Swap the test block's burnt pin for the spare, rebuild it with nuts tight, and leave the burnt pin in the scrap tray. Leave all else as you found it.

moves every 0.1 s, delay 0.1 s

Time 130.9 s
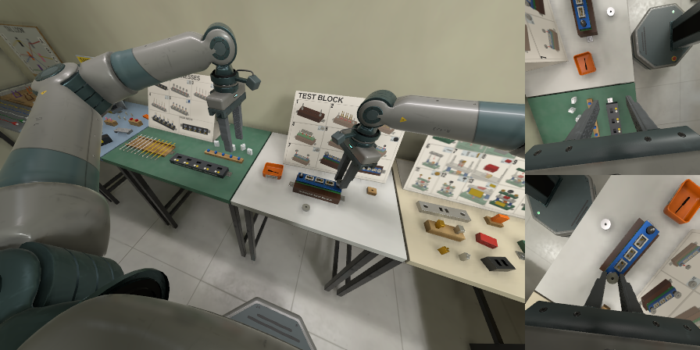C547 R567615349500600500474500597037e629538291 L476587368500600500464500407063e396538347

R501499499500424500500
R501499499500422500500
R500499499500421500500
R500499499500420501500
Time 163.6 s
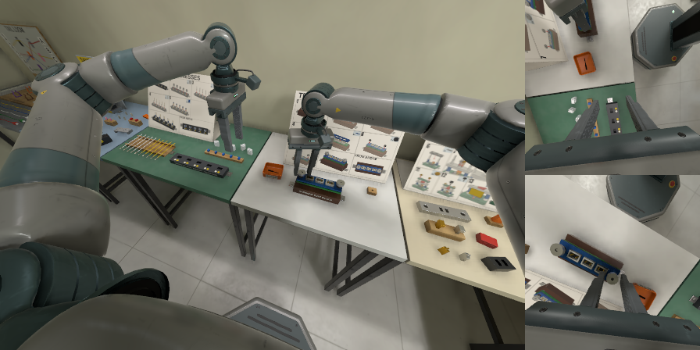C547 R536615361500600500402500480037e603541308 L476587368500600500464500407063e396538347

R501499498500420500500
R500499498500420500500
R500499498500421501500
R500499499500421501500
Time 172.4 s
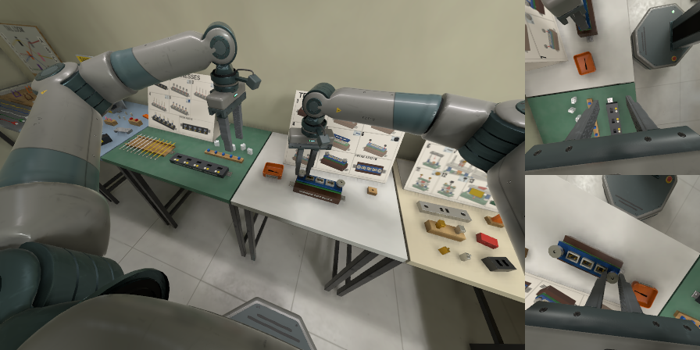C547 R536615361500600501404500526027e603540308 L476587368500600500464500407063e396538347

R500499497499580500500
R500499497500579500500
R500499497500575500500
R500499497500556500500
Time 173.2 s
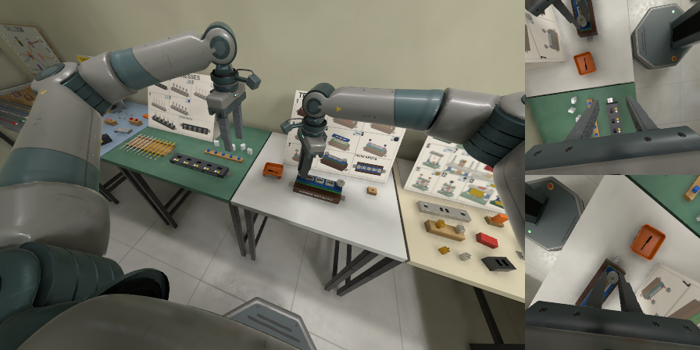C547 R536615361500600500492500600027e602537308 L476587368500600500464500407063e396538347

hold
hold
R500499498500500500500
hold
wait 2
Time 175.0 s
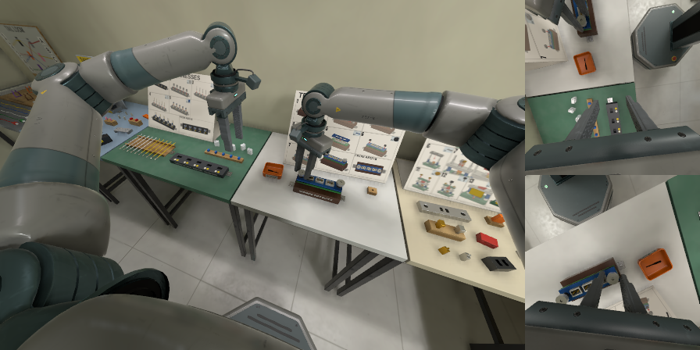C547 R536615361500600500427500568037e602540309 L476587368500600500464500407063e396538347

R501499499500428500500
R501499499500428500500
R500499499500428500500
R500499498500428500500
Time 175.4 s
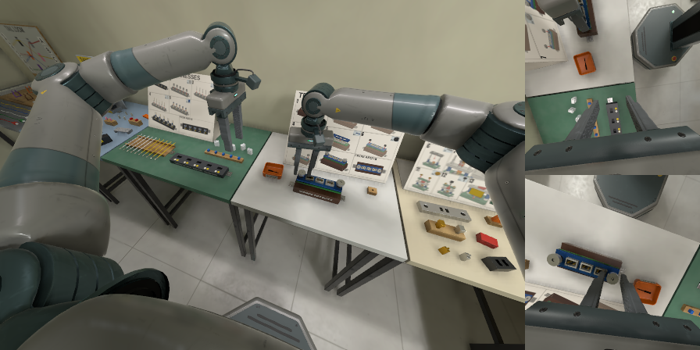C547 R536615361500600500400500499037e603542309 L476587368500600500464500407063e396538347

R500499498500428501500
R500499498500428501500
R501499499500428501500
R501499499500428500500
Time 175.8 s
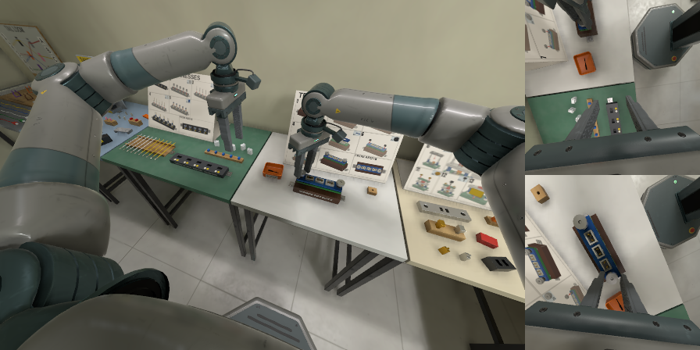C547 R536615361500600500428500431037e603544309 L476587368500600500464500407063e396538347

R501499499500428500500e498501501
R500499499500428500500
R500499499500430500476
R500499499500455500500
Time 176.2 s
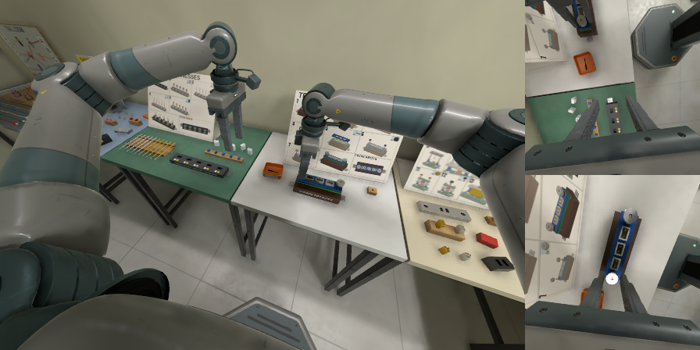C547 R536615361500600500495500400037e603544309 L476587368500600500464500407063e396538347

R501499499500487500500
R501499498500516500500
R501499498500531500500
R501499498500538500500
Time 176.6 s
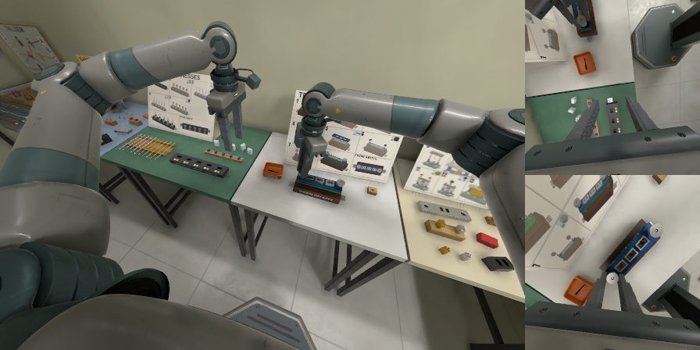C547 R536615361500600500513500401027e603544309 L476587368500600500464500407063e396538347

R501499498500540500500
R501499498500541500500
R501499498500541500500
R501499498500541500500
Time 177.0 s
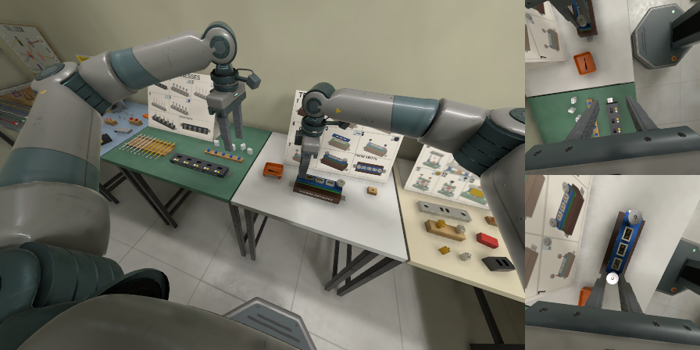C547 R536615361500600500472500404027e603543308 L476587368500600500464500407063e396538347

R501499498500541500500
R501499498500541500500
R501499498500540500500
R501499498500540500500
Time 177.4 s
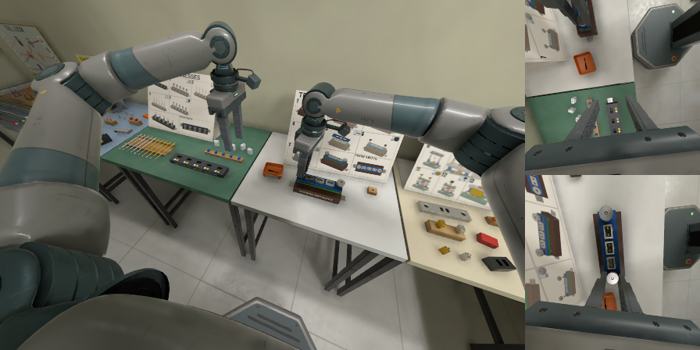C547 R536615361500600500435500424027e603543308 L476587368500600500464500407063e396538347

R501499498500541500500
R501499498500541500500
R501499498500541500500
R501499498500541500500
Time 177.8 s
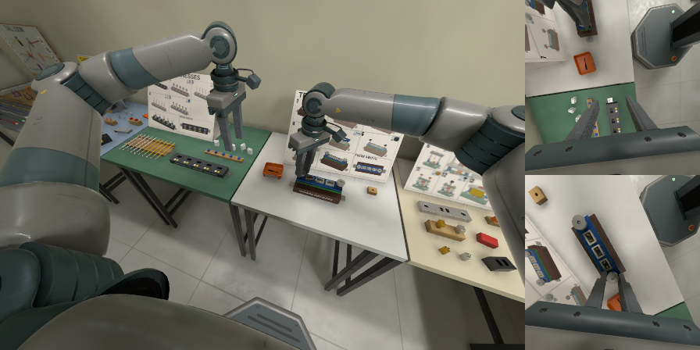C547 R536615361500600500410500457027e603542308 L476587368500600500464500407063e396538347

R501499498500541500500
R501499498500541500500
R501499498500541500500
R500499498500541500500
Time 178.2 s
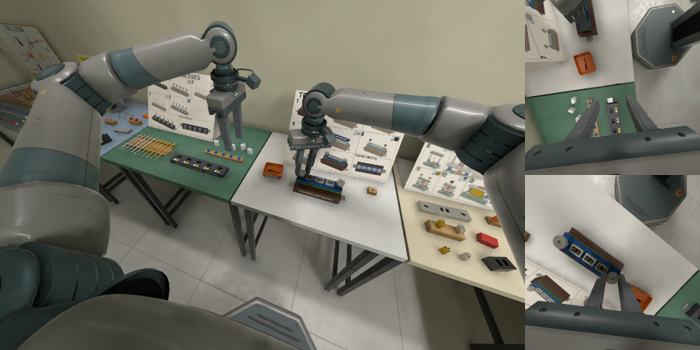C547 R536615361500600500400500499027e603542308 L476587368500600500464500407063e396538347

R500499498500541500500e497495501
R500499498500541500500
R500499498500540500500
R500499498500540500500
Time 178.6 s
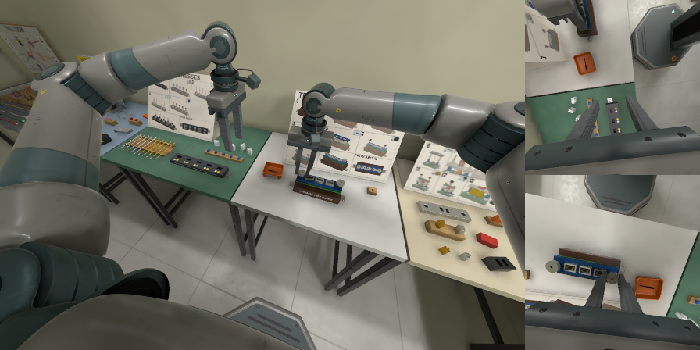C547 R536615361500600500409500540027e603540308 L476587368500600500464500407063e396538347

R500499498500540500500
R500499498500541500500
R500499498500541500500
R500499498500541500500
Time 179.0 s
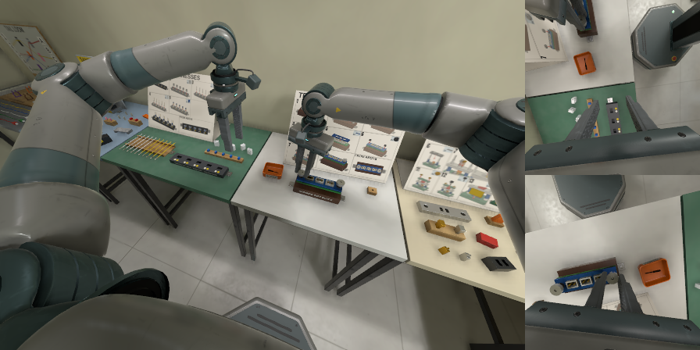C547 R536615361500600500433500574027e602539308 L476587368500600500464500407063e396538347

R500499498500541500500
R501499498500541500500
R501499498500540500500
R501499498500530500500
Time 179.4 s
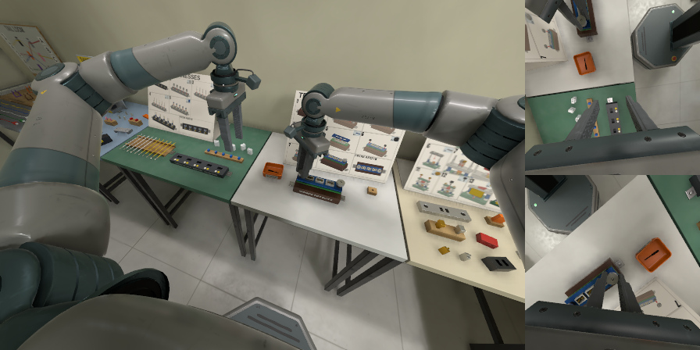C547 R536615361500600500470500595025e602538308 L476587368500600500464500407063e396538347

R502499498500519500500
hold
hold
hold
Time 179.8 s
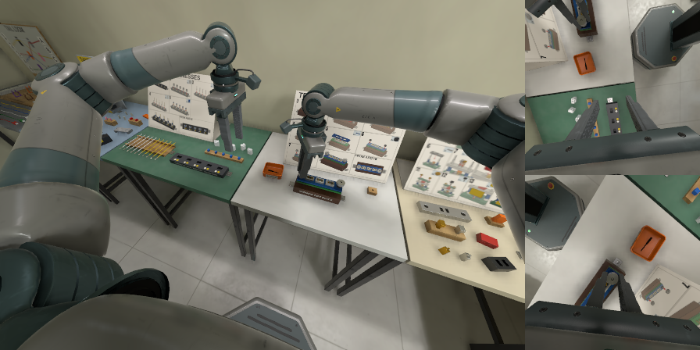C547 R536615361500600500490499600025e602538308 L476587368500600500464500407063e396538347

hold
R501499499500500500500
hold
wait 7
R501499498500480500512
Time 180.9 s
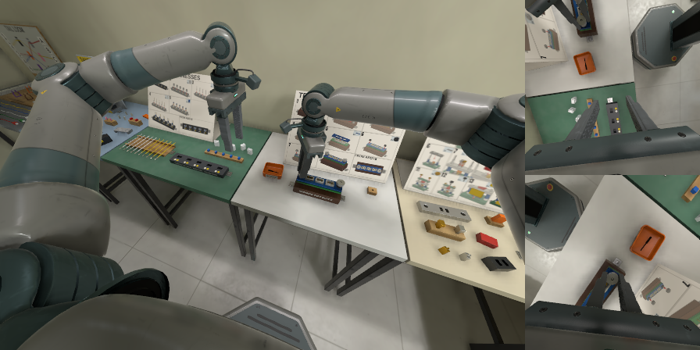C547 R536615361500600500491500600025e602538308 L476587368500600500464500407063e396538347

R502499498499459500500
R501499498500441500500
R500499498500433500500
R500499499500430500500
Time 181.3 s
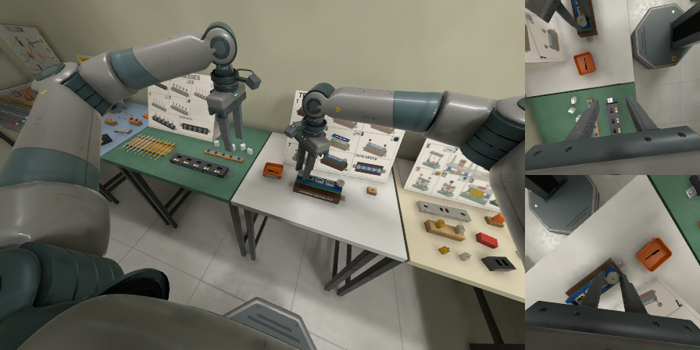C547 R536615361500600500445500584037e603539308 L476587368500600500464500407063e396538347

R500499498500429500500
R501499499500429500500
R500499499500429500500
R501499499500429500500
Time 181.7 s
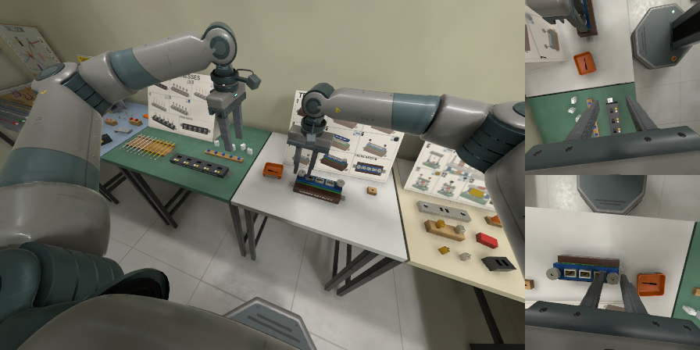C547 R536615361500600500403500524037e603541309 L476587368500600500464500407063e396538347

R500499499500428500500
R500499499500428501500
R500499499500428501500
R501499499500429501500
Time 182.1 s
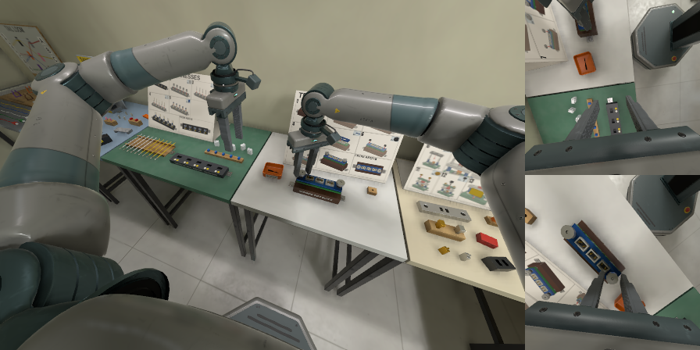C547 R536615361500600500413500451037e603543309 L476587368500600500464500407063e396538347

R501499499500429500500e500504500
R501499498500429500500
R500499498500429500500
R500499498500428500500
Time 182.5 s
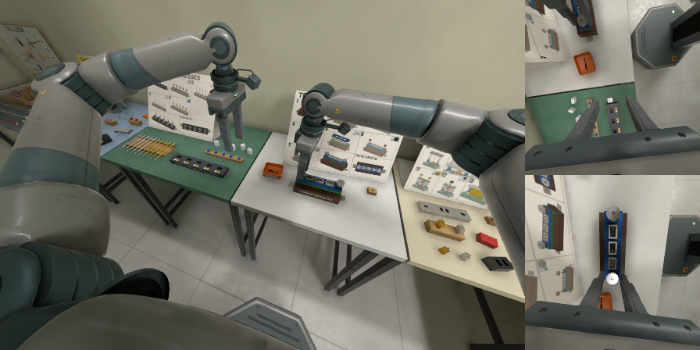C547 R536615361500600500470500405037e603544309 L476587368500600500464500407063e396538347

R500499499500434501476
R501499499500461501500
R501499499500493500500
R501500498500519500500
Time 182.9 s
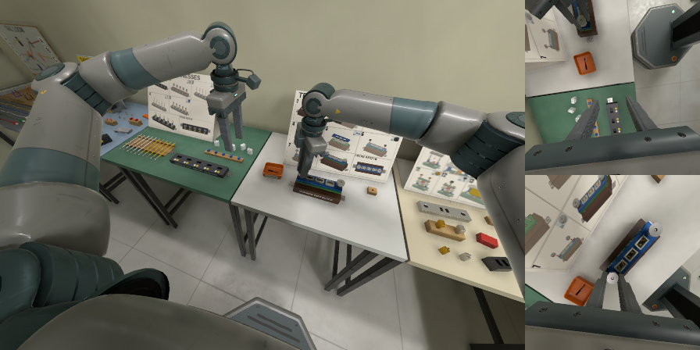C547 R536615361500600500520500402025e603545309 L476587368500600500464500407063e396538347

R501500498500533500500
R501500498500538500500
R501500498500539500500e499496500
R501500498500534500500
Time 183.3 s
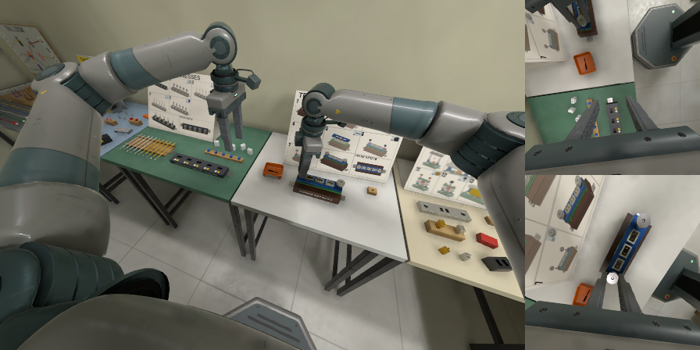C547 R536615361500600500486500401025e603545309 L476587368500600500464500407063e396538347

R501500498500527500500
R501499499500493500500
hold
hold
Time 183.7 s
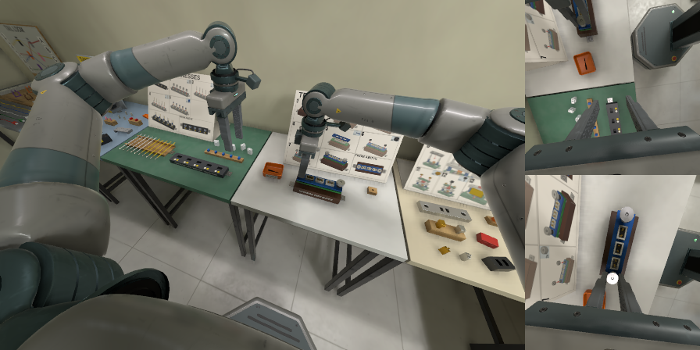C547 R536615361500600500476500403025e603544309 L476587368500600500464500407063e396538347

R500499499
hold
R500499499500497500518
hold
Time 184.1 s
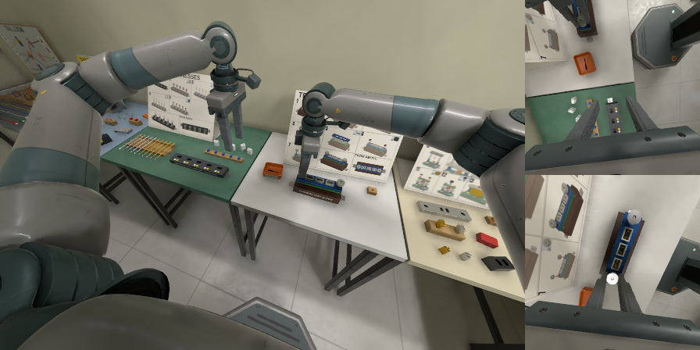C547 R536615361500600500482500402030e603544309 L476587368500600500464500407063e396538347

hold
hold
R500498498
R500495498500497500500
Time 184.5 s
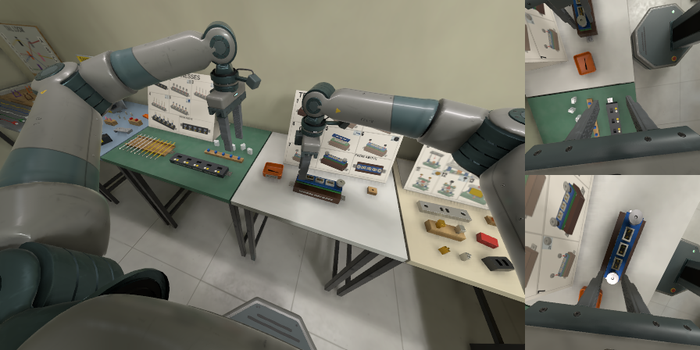C547 R536615361500600500484500401043e603544309 L476587368500600500464500407063e396538347

R501490498500494500500
R502484498500488500500
R508480497501484500500
R518480492500480500500
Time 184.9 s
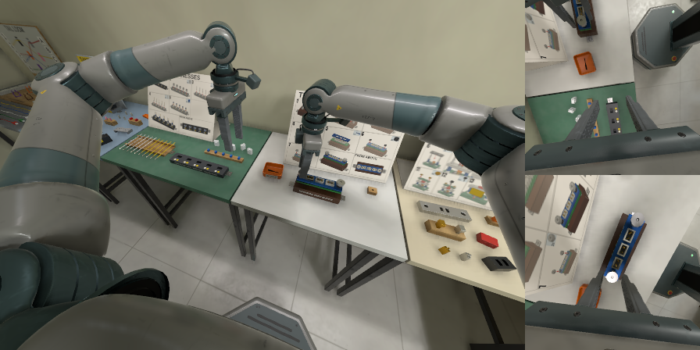C547 R536612361500600500493500400043e603542308 L476587368500600500464500407063e396538347

R532484487500478500500
R548491480500477500500
R559496477500477500500
R564499475500477500500
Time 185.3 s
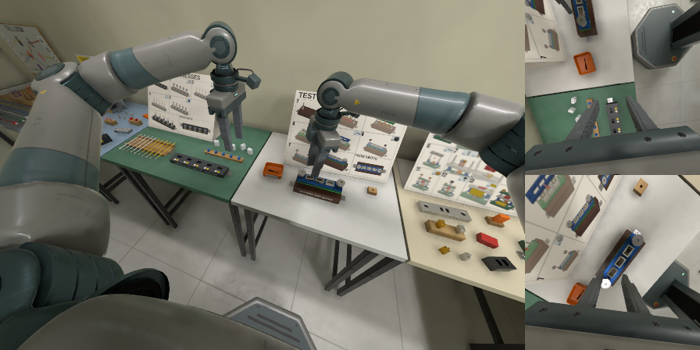C547 R548608357500600501517501401043e614541302 L476587368500600500464500407063e396538347

R560502476500477500500
R550505479499477500500
R537509484499477500500
R523512490499477500500
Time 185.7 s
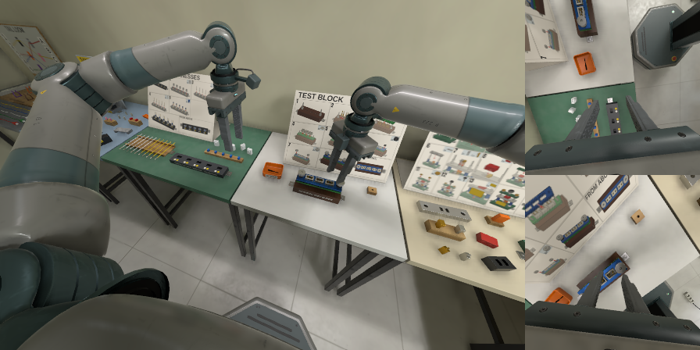C547 R564609351500600501540501408043e627543293 L476587368500600500464500407063e396538348

R513514494500479500500
R505513497500482500500
R502511498500485500500
R500508498500489500500
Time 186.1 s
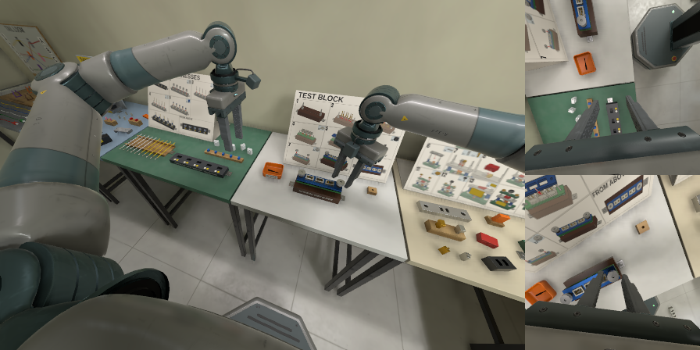C547 R567613349499600500558501419043e630546291 L476587368500600500464500407063e396538347

R500505499500493500500
R500503499
hold
hold
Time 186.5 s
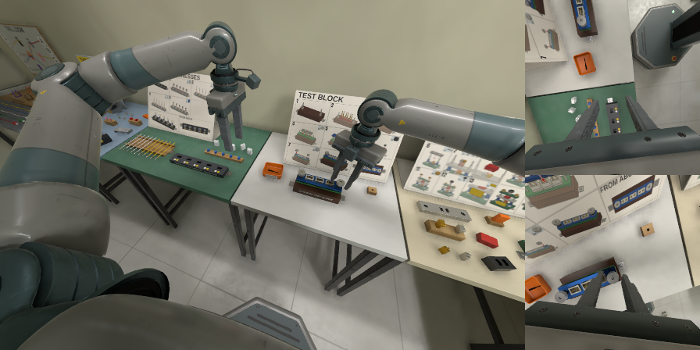C547 R567615349499600500563500422043e630547291 L476587368500600500464500407063e396538347

R501499499500500500470
hold
hold
hold
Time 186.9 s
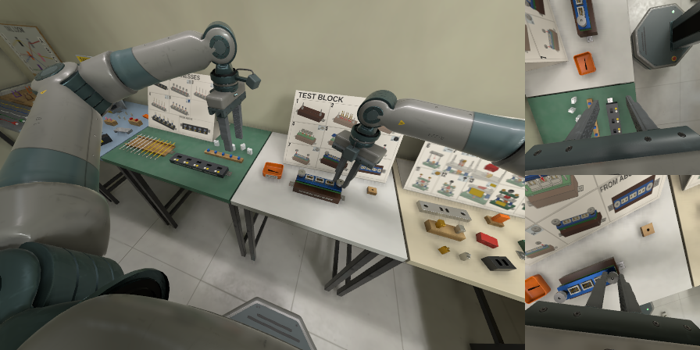C547 R567615349499600500563500422025e630547291 L476587368500600500464500407063e396538347

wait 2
R500499499500511500500
R500499499500523500500
R500499499500533499500
R500499499500538499500
R500499499500540499500
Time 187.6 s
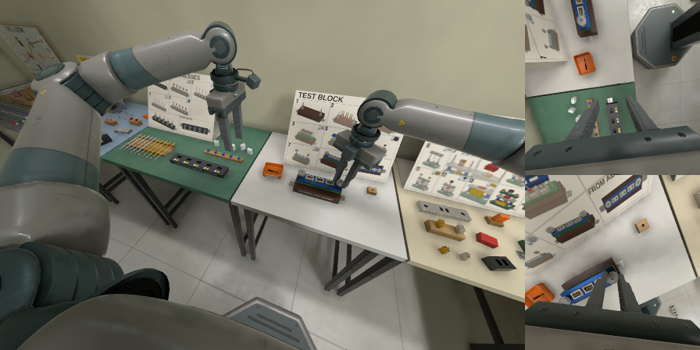C547 R567615349499600500545500410025e630547291 L476587368500600500464500407063e396538347

R500499499500540500500
R500499499500540500500
R500499499500540500500e500497500
R500499499500540500500
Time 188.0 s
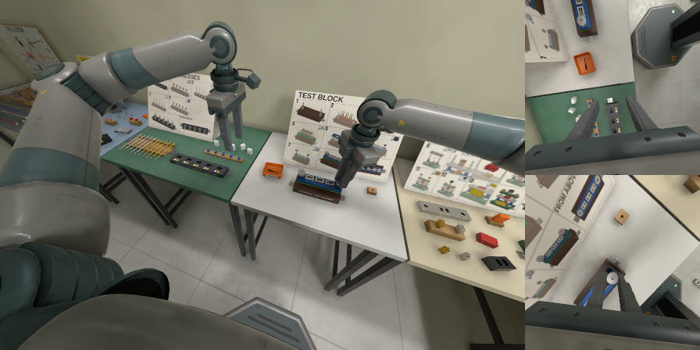C547 R567615349500600500504500400025e630546291 L476587368500600500464500407063e396538347

R500499499500540500500
R500499499500540500500
R500499499500541500500
R500499499500541500500
